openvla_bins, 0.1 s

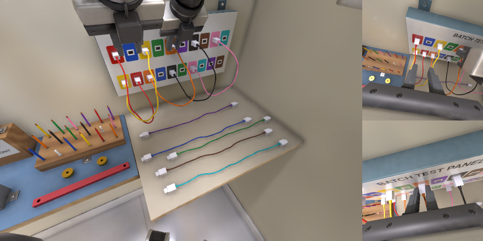R -25 -225 419, -25 14 96, 91 -30 28, 15. L -108 -152 291, -25 11 96, 92 -28 27, 26. Base. Head 9 46. Camera 396, 0 -70 -71

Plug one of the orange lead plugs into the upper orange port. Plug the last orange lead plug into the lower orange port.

128 128 128 128 128 128 60 128 128 128 128 128 128 60 128 128 128 128 128
